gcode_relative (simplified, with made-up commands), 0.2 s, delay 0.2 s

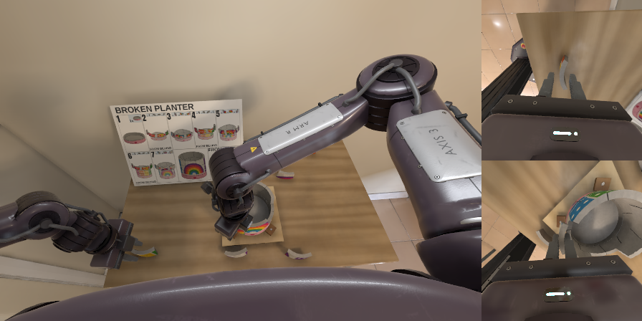R 306 -4 101, 0 0 -100, 79 -61 0, 10. L 269 292 63, -1 -15 -99, 99 -11 0, 30. Base. Camera 126 -3 699, 57 -5 -82, -8 -100 0

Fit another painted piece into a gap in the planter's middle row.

T1 G91 G1 X0.8 Y-1.1 Z0.3 A0.0 B0.0 C0.0 S0.3
